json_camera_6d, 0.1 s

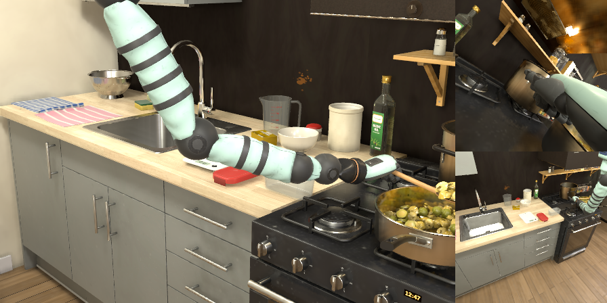R 439 89 1492, 63 64 44, 69 -72 8, 0, tips 65 95 79, 22 46 56, 5 45 54, -12 42 49, -28 43 51. Base. Camera 1530, 0 -96 -30
{"arm": {"position": [0.439, 0.089, 1.492], "rotation": [-0.369, -0.255, 0.893, 0.685, -0.724, 0.076], "gripper": 0.000, "thumb": [0.065, 0.095, 0.079], "index": [0.022, 0.046, 0.056], "middle": [0.005, 0.045, 0.054], "ring": [-0.012, 0.042, 0.049], "little": [-0.028, 0.043, 0.051]}, "base": [0.000, 0.000, 0.000]}

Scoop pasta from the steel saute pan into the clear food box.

{"arm": {"position": [0.439, 0.089, 1.491], "rotation": [-0.369, -0.252, 0.895, 0.686, -0.724, 0.078], "gripper": 0.000, "thumb": [0.065, 0.095, 0.079], "index": [0.022, 0.048, 0.055], "middle": [0.005, 0.047, 0.052], "ring": [-0.012, 0.045, 0.048], "little": [-0.028, 0.044, 0.050]}, "base": [0.000, 0.000, 0.000]}
